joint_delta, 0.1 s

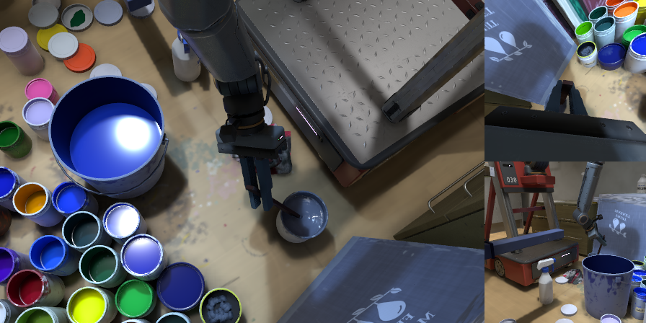R joints -2 73 124 122 54 -154, 527 203 237, 21 70 -68, 52 -67 -53, 17. Torso joints 275. Camera 739 322 1172, -23 -22 -95, -83 56 7

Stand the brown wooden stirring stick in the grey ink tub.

R500503498502501498483
